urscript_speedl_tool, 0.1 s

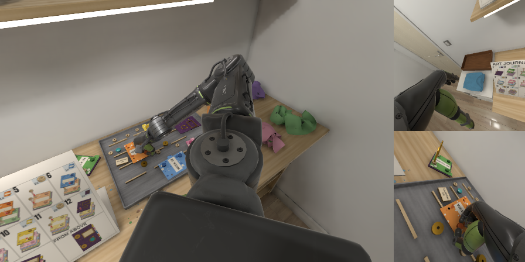R -223 610 473, 1 100 -1, -88 1 47, 6, tips 18 32 106, 18 61 108, 7 44 71, -10 40 63, -22 39 57. L -517 97 -173, 0 100 0, 97 0 -26, 96, tips 15 12 123, 21 -106 124, 4 -106 125, -13 -107 122, -28 -104 102. Base. Head -75 45. Camera 621, 0 70 71, 100 0 0

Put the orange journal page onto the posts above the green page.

speedl(in_tool([0.003, 0.004, -0.071, 0.00, 0.00, 0.00]), a=5) # right
rq_move(255) # right
set_thumb([0.010, 0.023, -0.020]) # right
set_index([0.009, -0.028, -0.019]) # right
set_middle([0.000, 0.000, 0.000]) # right
set_ring([0.000, -0.008, -0.014]) # right
set_little([0.000, 0.000, 0.000]) # right
speedl(in_tool([0.000, 0.000, 0.000, 0.00, 0.00, 0.00]), a=5) # left
rq_move(0) # left
set_thumb([0.000, 0.000, 0.000]) # left
set_index([0.000, 0.000, 0.000]) # left
set_middle([0.000, 0.000, 0.000]) # left
set_ring([0.000, 0.000, 0.000]) # left
set_little([0.000, 0.000, 0.000]) # left
set_base([0.000, 0.000, 0.00])
set_head([0.00, 0.00])
